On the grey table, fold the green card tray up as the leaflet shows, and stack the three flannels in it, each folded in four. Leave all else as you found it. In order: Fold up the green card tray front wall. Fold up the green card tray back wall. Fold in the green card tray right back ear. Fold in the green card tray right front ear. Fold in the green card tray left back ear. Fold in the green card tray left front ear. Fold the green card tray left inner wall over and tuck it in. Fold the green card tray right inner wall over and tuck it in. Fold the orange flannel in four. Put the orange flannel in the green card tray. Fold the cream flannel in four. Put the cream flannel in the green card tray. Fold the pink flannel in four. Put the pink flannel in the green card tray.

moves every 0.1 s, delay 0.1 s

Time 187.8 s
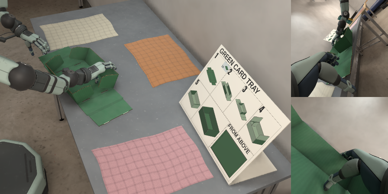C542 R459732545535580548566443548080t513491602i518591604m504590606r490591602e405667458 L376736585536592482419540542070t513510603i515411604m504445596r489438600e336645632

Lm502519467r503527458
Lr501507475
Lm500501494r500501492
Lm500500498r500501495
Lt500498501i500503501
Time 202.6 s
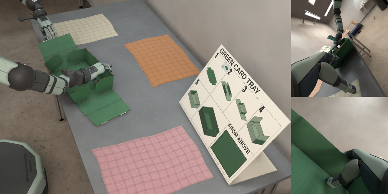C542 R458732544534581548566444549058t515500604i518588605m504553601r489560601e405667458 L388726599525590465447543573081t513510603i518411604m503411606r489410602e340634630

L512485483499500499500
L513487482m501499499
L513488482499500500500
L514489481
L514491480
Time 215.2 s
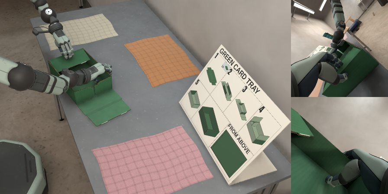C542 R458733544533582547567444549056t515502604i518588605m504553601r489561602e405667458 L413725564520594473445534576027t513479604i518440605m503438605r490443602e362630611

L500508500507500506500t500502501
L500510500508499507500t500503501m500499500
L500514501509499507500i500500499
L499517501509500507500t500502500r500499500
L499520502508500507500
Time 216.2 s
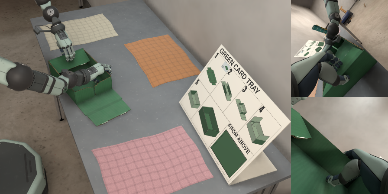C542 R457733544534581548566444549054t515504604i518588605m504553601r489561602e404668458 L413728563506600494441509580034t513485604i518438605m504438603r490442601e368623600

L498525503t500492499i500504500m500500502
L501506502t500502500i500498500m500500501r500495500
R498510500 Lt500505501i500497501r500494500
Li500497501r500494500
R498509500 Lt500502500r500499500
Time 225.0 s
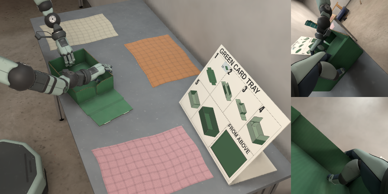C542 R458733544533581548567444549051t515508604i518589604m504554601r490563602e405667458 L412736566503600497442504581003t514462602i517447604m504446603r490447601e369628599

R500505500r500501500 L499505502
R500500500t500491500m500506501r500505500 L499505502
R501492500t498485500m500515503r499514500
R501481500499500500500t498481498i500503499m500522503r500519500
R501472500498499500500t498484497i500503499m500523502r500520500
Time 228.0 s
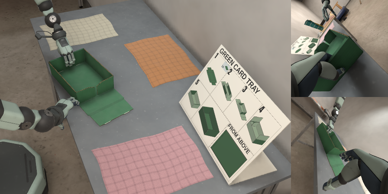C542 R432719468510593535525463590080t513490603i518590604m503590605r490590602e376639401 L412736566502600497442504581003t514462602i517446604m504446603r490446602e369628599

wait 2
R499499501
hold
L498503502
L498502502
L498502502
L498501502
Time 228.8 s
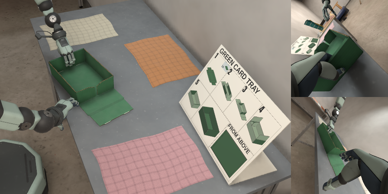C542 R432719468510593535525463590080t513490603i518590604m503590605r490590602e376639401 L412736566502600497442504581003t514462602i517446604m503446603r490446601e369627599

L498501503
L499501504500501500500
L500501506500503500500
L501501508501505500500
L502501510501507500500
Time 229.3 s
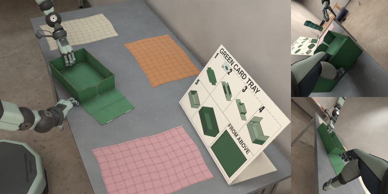C542 R432719468510593535525463590080t513490603i518590604m503590605r490590602e376639401 L412736568502600497444504583003t514462601i517446604m503446603r490447601e369628600

L504501512500508500500t504471480i500520492r500504499
L504501513500508501500
L504501513500509500500
L504501512500509500500
L504501512501509500500
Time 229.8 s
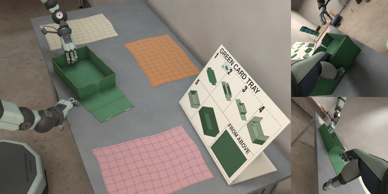C542 R432719468510593535525463590080t513490603i518590604m503590605r490590602e376639401 L415736574501600497458504590003t516461601i519445604m503447603r490449601e369632601

L505501511501510500500t501471480r500501500
L505501510500510500500
L505501510500509500500
L505501511500509500500i497521491r501500500
L505501510500509500500
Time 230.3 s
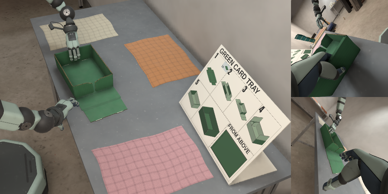C542 R432719468510593535525463590080t513490603i518590604m503590605r490590602e376639401 L418736579501600497472504596003t516461601i519445604m503447603r489449601e369637601

L504501509501509500500
L504500508501508500500
L503500506500506500500t502472481r500502499
L502500504500504500500
L500500503
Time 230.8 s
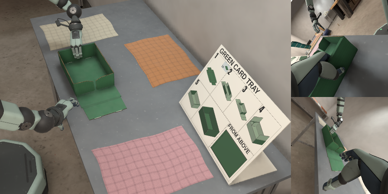C542 R432719468510593535525463590080t513490603i518590604m503590605r490590602e376639401 L421736583500600496487504599002t514461601i513445604m503447603r490449601e368645601

hold
hold
R498499500
R497499500 L497500500 B502500500
R495499499 L494500499 B504500500
R493499498 L493500498 B506500500
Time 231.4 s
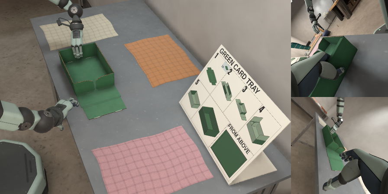C542 R432719468510593535525463590080t513490603i518590604m503590605r490590602e376639401 L421736584500600497488503599002t514461601i513445604m503447603r490450601e368646601

R491500498 L491500498t501473481i504522490r500502500 B508500500
R489500497 L489500497 B510500500
R488499497 L488501497r499500500 B511500500
R487499496 L487501496r499497501 B513500500
R485499496 L485500496 B514500500
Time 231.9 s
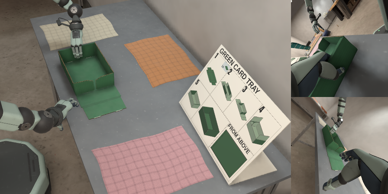C542 R431719468510593535525463589080t513490603i518590604m503590605r490590602e376640400 L421736584500600497488503599002t514461601i514445604m503447603r490450601e374639603

R485499496 L484501495t500473482r500499500 B515500500
R484499496 L484501495500501501500 B516500499
R483499495 L483501495r500502499 B517500499
R483499495 L483501495r500503499 B516500500
R484499495 L483501495 B516500500
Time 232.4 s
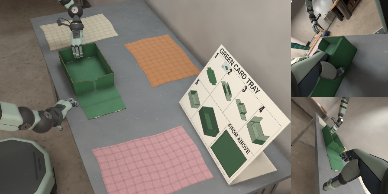C542 R431719467510593535526463589080t513490603i518590604m503590605r490590602e374641399 L421736583500600496488504599002t514461601i514445604m503447603r489449601e383633605

R483499495 L483501495t499473482i503523491r500501500 B516500500
R483499496 L483501496r500499501 B516500500
R486499496 L484501496 B514500500
R486499496 L485501496i499522491r500498501 B513500500
R487499497 L487501497t498472481i498519492 B512500500
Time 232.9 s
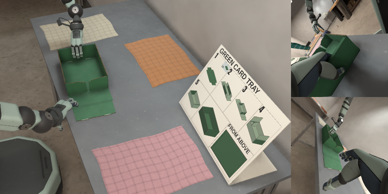C542 R432719467510593535525463589080t513490603i518590604m503590605r490590602e373643399 L421736583500600496488504599003t515461602i519445604m503447603r489448602e389629607

R488499498 L488501497 B511500500
R491499498 L490501498t499472481i495518493r501504498 B509500500
R493500498 L493501498r501507497 B507500500
R494499499 L495501499 B505500500
L497501500i499520492r501508497
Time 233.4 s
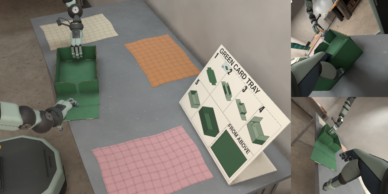C542 R432719468510593535525463589080t513490603i518590604m503590605r490590602e373643400 L421736583500600496488504599003t512461602i517446604m503445603r489446602e395627608

R498499500
hold
hold
hold
L499500501t503472482
Ri499500500m500497500
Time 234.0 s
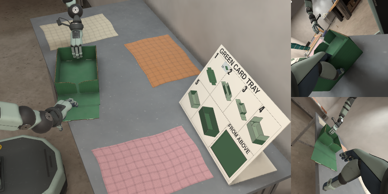C542 R431719467510593536525463589080t513490603i518590604m503590605r490590602e373643400 L421736583500600496489504599003t512461602i517446604m503445603r489446602e395627608

Ri498500500m500480498r500487501
Ri497499500m501457483r500463494
Ri496499500m502453463r501448471
Rm501471463r502459456
Rm501489477r501483464
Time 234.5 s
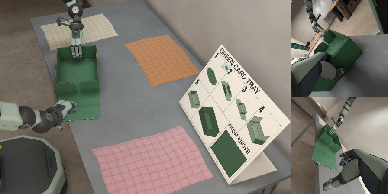C542 R431719467510593536525463589062t513490603i514589604m504541579r490542586e373643400 L421736583500600496489503599003t512462602i517446604m503446603r489446602e395627608

Rr501496483
Rm500499496r500499494
Rt500505501i500499500r500500496 Lt503475485i500517493m501508497r500506498
R498499501t500509500i500496501 Lt501489495i500507498m500503499r500503499
R497500502t500511495i500493501m500500499 L499499501t500501500i500499500m499500500r501500500
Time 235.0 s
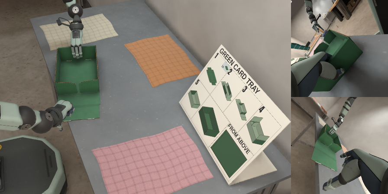C542 R431719467510593536525463589057t513492604i513588604m505537563r491534557e373643400 L421736583499600496489503599004t512462602i517446604m503446603r489446602e395627608

R496500503t500512490i500491497 Lm500499500r501499500
R494500504t500511488i500490492 Li500499500r500499500
R492501506t500511491i500491488 Lt500500499m500499500r500499500
R491502507501499500500t500505495i500491489 Lt500501500i500498500m500498500r500497500
R490503508t500503498i500496494 L499498500t500508500i500493500m500493500r500494500
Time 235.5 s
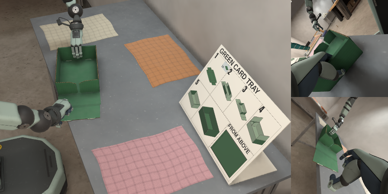C542 R429720469510593536525463589030t513511592i513572595m505537563r491534556e372643400 L421736583499600497489503599008t512464602i517443604m503444604r490444602e395627608

R489505509t500501500i500496498 L499495500t500520502i500487501m500489501r500491500
R489506510501499499500t500503500i500499500 L499488500t500522502i500486501m500487501r500489500
R489506510t500508499i500493499m500500498r500500498 L499482500t500519501i501488500m500487501r500489500
R490506510t500501500i500498500m501500500r501500500 L499475500t500515501i501489500m501488501r500489500
R490507509501499500500t500504499i501495499m500500499r500500499 L499470498500498500500t500513500i501489500m501488500r500489500
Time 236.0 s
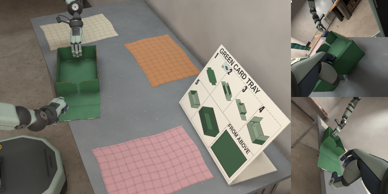C542 R424723474510592537524461589021t513517590i513565591m505537562r491534555e374644400 L421730583500600497488503599048t512488604i517427605m503427605r490430602e394620607

R491509509t500496500i500502500m500500501r500500501 L501471492500495499500t500512500m500489500r500489500
R492510509501499499500 L504476484500493499500t501512500i500492500m500489500r500489500
R494511508 L505485475500493500500t501512499i500493499r500490500
R495512507501499500500 L505493469500494500500t500509499r500493500
R497513507 L504499467500495500500t500505499r500496500
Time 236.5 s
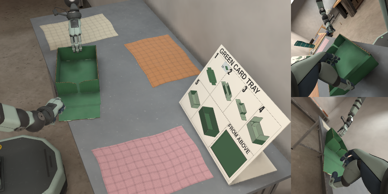C542 R420728479510592539522460589025t513513590i513566591m505537562r491534556e382643402 L423719575501600497479503598081t513507604i518412605m503411605r490413602e393609602

R498513506500499499500 L504501466500495500500
R499513505 L502510471500496500500
R498513505 L501521479500497500500
R499513504 L501528488
R500511504 L500531496
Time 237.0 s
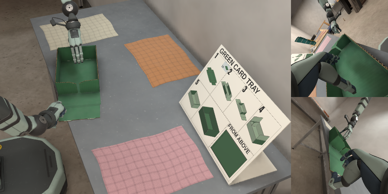C542 R420736481509591539521460589025t513513590i513566591m505537562r491534556e401643409 L425724560500600497472503596081t513510603i518411604m503411605r489410602e398615595

R500509503 L499529500500500499500
R500507502 L499524500
R500504501 L499516500
R500502501 L498509500
R499501501 L498504501
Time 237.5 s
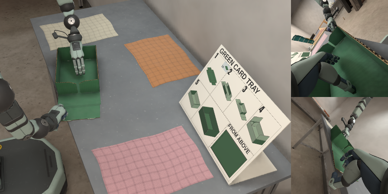C542 R421740482510591539521460589025t513513590i513566591m505537562r491534556e406646413 L425737559501600498472503596081t513510603i518411604m503411605r489410602e400626595

L499501501
hold
hold
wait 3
R498498500 L498499502
hold
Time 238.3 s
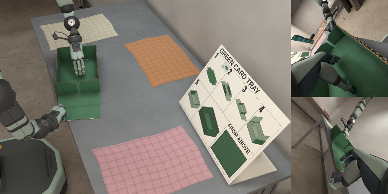C542 R421740482510591539521460589025t513513590i513566591m505537562r491534556e406646413 L425738560501600498472503596081t513510603i518411604m503411605r489410602e400626595

hold
hold
R499499501 L498501500
L498505500
L499509500
L500510501
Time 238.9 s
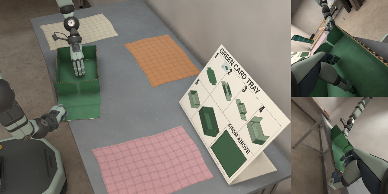C542 R420740482510591539521460589025t513513590i513566591m505537562r491534556e405645413 L425739560501600498472503596081t513510603i518411604m503411605r489410602e400627595

L499510501
L498512501m499499500
hold
Lm499497501
L498510503t500496501
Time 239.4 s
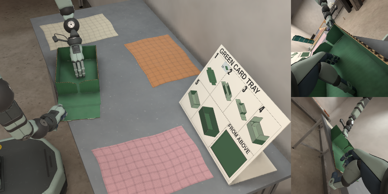C542 R420740482510591539521459589025t513513590i513566591m505537562r491534556e406646413 L425740559502600497472504596081t513513602i518411604m504413604r489410602e400629595

Lm499496502
L498510503t500495502
Lm499496501
L498509502t499495502m499496501
Lt499495502m498495501
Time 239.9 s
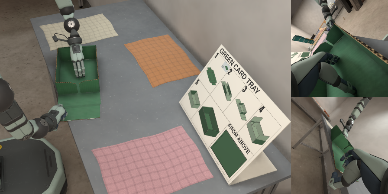C542 R420740482510591539521460589025t513513590i513566591m505537562r491534556e406646413 L425740559502600497472504596081t513512603i518411604m504411605r489410602e400629595

hold
Lt499495502
hold
R501501501 Lm498495500
R502503502
R503504505
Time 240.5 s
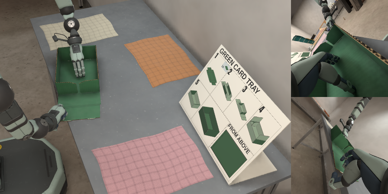C542 R420740482510591539521460589025t513513590i513566591m505537562r491534556e406646414 L425740560502600497472504596081t513511603i518411604m504411606r489410602e400629596

R503504507
R502504509501501500500
R502503511
R503501512
R504500512
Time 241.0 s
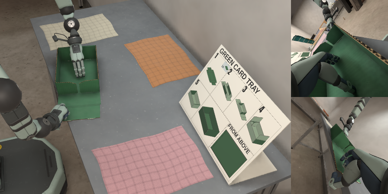C542 R422742487510591540522459588025t513513590i513566591m505537562r491534556e410649417 L425740560502600497472504596081t513511603i518411604m504411606r489410602e400629596

R504500510 Lt499495501m498494499
R503499507
R502498504 Lm497495499
R501496503 Lt499493502m498498500
R500495502
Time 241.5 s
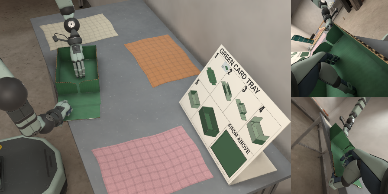C542 R424742490510591540522459588025t513513590i513566591m505537562r491534556e412649419 L425740559501600497472503596081t513512602i518411604m503407604r489410602e400629595

R500494501499499500500 Lm499500501
R501492501500498500500 Lt500492502
R501490502500498500500 L499510502m500501501
R501488502500498500500 Lm500502501
R501486502 Lt499491502
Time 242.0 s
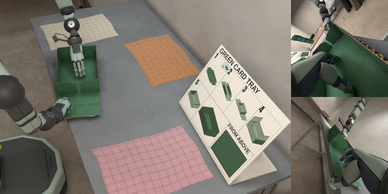C542 R424738491509591540520459589026t513513590i513566591m505537562r491534556e410645417 L425740559502600498472503596081t513512603i518411604m503407605r489410602e400629595

R502483504500498500500t500501500 Lm499503501
R502480506500497500500 Lt499489503
R502478507499496501500t501501500 Lm499504502
R501477509498496501500t500501500 Lt499488503m499505502
R501477512497496501500
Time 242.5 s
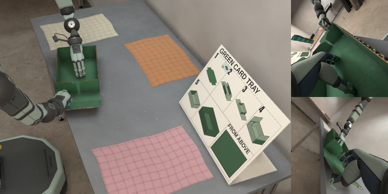C542 R424728493507591540515459590026t514513591i513566591m505537562r491534556e406638413 L425740559501600498472503596081t513512603i518411604m503407604r489410602e400629595

R502477515496497501500 Lt499489502m500506502
R502477518495496501500 Lm500507502
R501477521495496500500 Lt498490502
R500478524495496500500 Lm500508502
R500480526495496501500t499501499 Lt498491502m500509502
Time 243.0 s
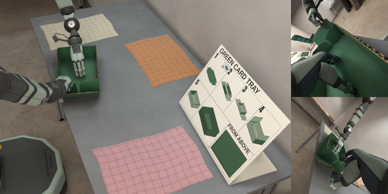C542 R424716501504594533509467594026t514513591i513566591m505537562r491534556e409631414 L425740560501600498472503596081t513512602i518411604m503407605r489410602e400629595

R500483528495495501500 Lt497492501
R500486529495496500500 Lm500510502
R499489528495496500500t500501500 Lt497493501m499511502
R499491526496496500500e519489524 Lt497494501
R499494522497497500500e515493521 Lm500512503
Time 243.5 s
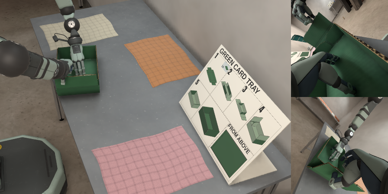C542 R424709515501597524502476597025t514513590i513566591m505537562r491534556e421622428 L425740560501600498472503596081t513512602i518411604m503407604r489410602e400629595

R499497517498498500500 Lt497493501
R499498513t499501500 Lm500513503
R499499507499500500500 Lt496493501m500513502
R500499502 Lm500514502
hold
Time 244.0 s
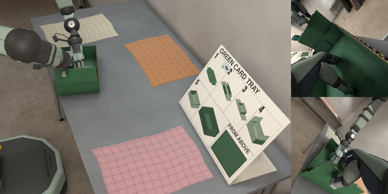C542 R423707521500598521500479598025t513513590i513566591m505537562r491534556e424621434 L425740559502600497472503596081t513513602i518411604m503408605r489410602e400629595

Lm500514502
Lm500515502
Rt501501499
R501501502 Lt496492501m500515502
hold
Rt502500500 Lm500516502
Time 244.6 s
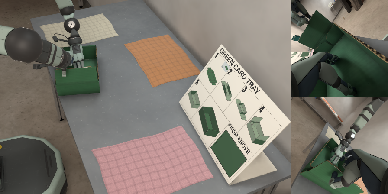C542 R424708521500598521500479598025t515514590i513566591m505537562r491534556e424621434 L425740559502600497472503596081t513513602i518411604m503409605r489410602e400629595

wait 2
Rt501500500 Lm501516502
Lm501516502
Lt496492502m501516502
L497510503
hold
Rt500499500
hold
Lm501515503
Lt496492501m501514503
hold
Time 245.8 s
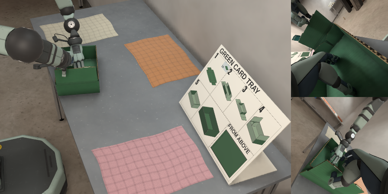C542 R424708521500598521500479598026t516513590i513566591m505537562r491534556e424621434 L425740559502600497471504596081t512513602i518411604m503411605r489410602e400629595

Rt501500500
hold
Lm501515502
Rt502501500
Lt497493501
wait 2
Rt500501500 Lm501515501
Rt499500500
hold
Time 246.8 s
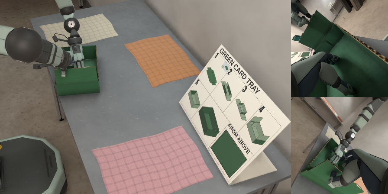C542 R424708521500598521500479598025t517513590i513566591m505537562r491534556e424621434 L425740559502600497472504596081t512513602i518411604m503411605r489410602e400629595

Rt498500500
R500500500t497496501i499503500
R501500498501499500500t497492504i499507504 Lt497493501
R502501493502499500500t495487508i499508507
R504503487502499500500t495483511i500511511 Lm501514502
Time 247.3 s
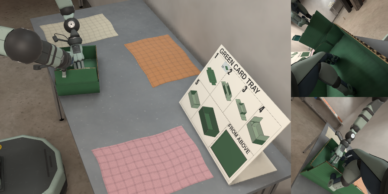C542 R424708520500597522499478597037t513505595i512572595m505537562r491534556e423621432 L425740559502600497472503596081t512512602i518411604m503411605r489410602e400629595

R505506481503498500500t497485508i500508510
R507508476505497500500t499490503i501508506 Lt498493502
R508512472506497501500t504495500i501507502 Lm501513502
R509516471506497501500t505498500i500507499
R508520473506497500500t502500501i500504499 Lt498493501
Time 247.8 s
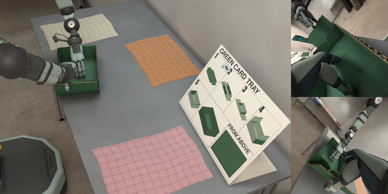C542 R428712508498595530495470595060t512489602i513586605m505537562r491534556e417625423 L425740559502600497472504596081t512513602i518411604m503412605r489410602e400629595

R508523475507496500500 L497510504
R508524477507496501500 Lm501511502
R508522478506497501500
R508512478505497501500 Lt498493501
R509496476503498500500
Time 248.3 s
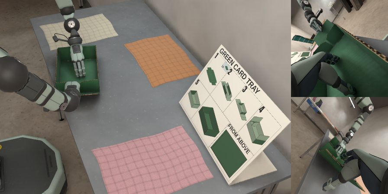C542 R433723494495590542489457590061t513489603i513589604m505537562r491534556e415635420 L425740559502600497472504596081t513512602i518411604m504411605r489410602e400629595

R510485474501499500500
R510481473501499500500 Lt497493502
R510484472501499501500e482496486
R509492472501499501500 Lm501511502
R508499474 Lt498493501
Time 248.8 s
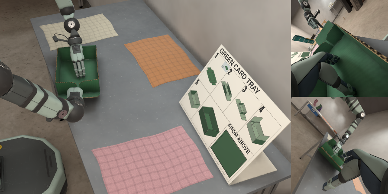C542 R438716479493589545488454588061t513489603i513589604m505537562r491534556e406632413 L425740559502600497472504596081t512513602i518411604m503412605r489410602e400629595

R505504479
R503506485 Lm501510502
R501505491
R501503496 Lm500510502
R500501499
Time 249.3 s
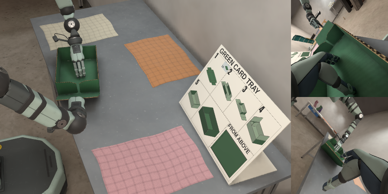C542 R440718472493589545487454588061t513489603i513589604m505537562r491534556e406633412 L425740559502600497472504596081t513512602i518411604m504411605r489410602e400629595

hold
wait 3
Ri501500500m500500505r500499502
Ri503500500m499506522r500499515
Ri504500500m498527538r499513537
Ri504501500m498547535r498541543
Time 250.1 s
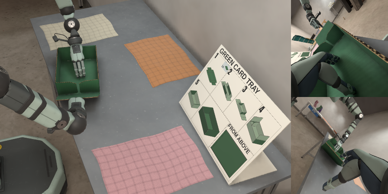C542 R440718472493589545487454588063t513489603i515589604m504542586r491533573e406633412 L425740559502600497472504596081t512512602i518411604m503411605r489410602e400629595

Rm499543519r498552530
Rm500528504
Rm500513500r500522499
Rr500510498 Lm500510501
hold
